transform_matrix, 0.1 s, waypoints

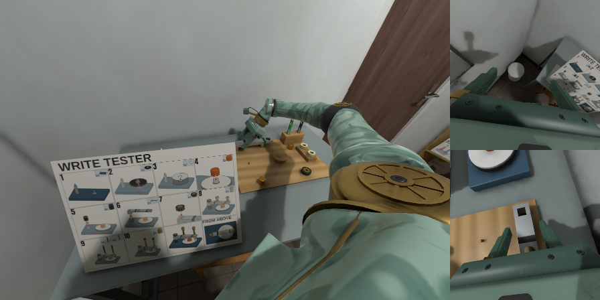R 497 -521 47, 30 51 -81, 86 -50 0, 58. L 321 390 409, 68 -9 -73, -8 -100 5, 110. Base. Head -43 41. Camera 122 -58 502, 56 -52 -65, -68 -73 0
right matrix: 0.408 0.863 0.297 0.497 0.697 -0.505 0.510 -0.521 0.590 -0.001 -0.807 0.047; gripper: 0.058
left matrix: 0.733 -0.077 0.676 0.321 -0.022 -0.996 -0.089 0.390 0.680 0.050 -0.732 0.409; gripper: 0.110
base: 0.000 0.000 0.000
head: -0.746 0.709

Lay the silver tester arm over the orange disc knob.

right matrix: 0.402 0.867 0.294 0.497 0.695 -0.498 0.518 -0.521 0.596 -0.004 -0.803 0.039
left matrix: 0.733 -0.077 0.676 0.320 -0.022 -0.996 -0.089 0.391 0.680 0.050 -0.732 0.409
base: 0.000 0.000 0.001
head: -0.738 0.710
